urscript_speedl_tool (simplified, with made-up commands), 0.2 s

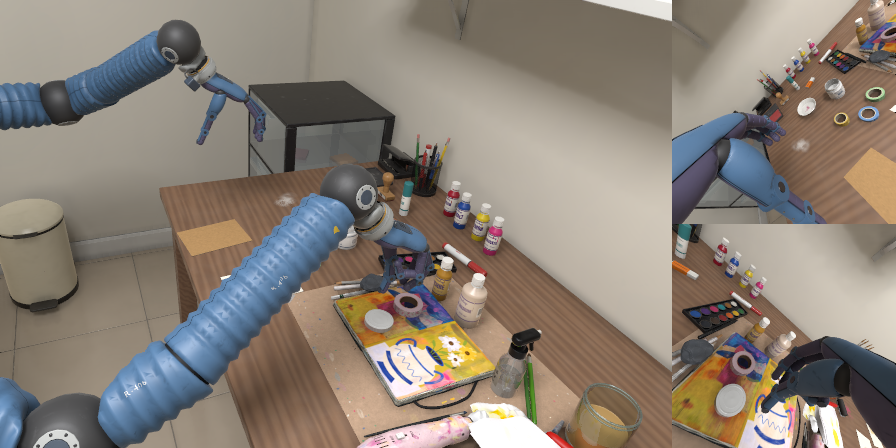R 160 562 713, 8 100 3, 95 -8 29, 28, tips 15 20 144, 24 63 142, 6 63 142, -9 31 70. L -201 478 1102, 0 100 0, -90 0 -43, 116, tips 15 27 139, 23 -111 142, 6 -111 142, -10 -112 137. Camera 1453, 5 53 85, 100 -10 0

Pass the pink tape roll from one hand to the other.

right: speedl(in_tool([0.115, 0.183, 0.082, 0.19, -0.02, 0.12]), a=5)
right: rq_move(195)
right: set_thumb([0.000, 0.000, 0.000])
right: set_index([0.000, 0.000, 0.000])
right: set_middle([0.000, 0.000, 0.000])
right: set_ring([0.000, 0.000, 0.000])
left: speedl(in_tool([0.001, 0.000, 0.000, 0.00, 0.00, 0.00]), a=5)
left: rq_move(0)
left: set_thumb([0.000, 0.000, 0.000])
left: set_index([0.000, 0.000, 0.000])
left: set_middle([0.000, 0.000, 0.000])
left: set_ring([0.000, 0.000, 0.000])
